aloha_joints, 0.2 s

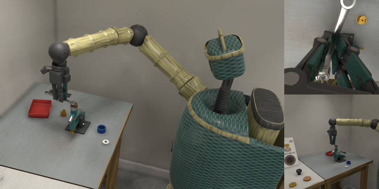R joints 117 27 79 90 -66 -92 -106, 760 -20 195, 0 -1 -100, -22 -98 1, 13. Torso joints 483. Camera 244 1119 1033, 10 -84 -54, -97 -20 13
[2.041, 0.466, 1.371, 1.577, -1.155, -1.598, -1.851, 0.12, 0.483]

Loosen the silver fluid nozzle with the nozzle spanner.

[2.028, 0.449, 1.390, 1.568, -1.163, -1.605, -1.991, 0.00, 0.483]
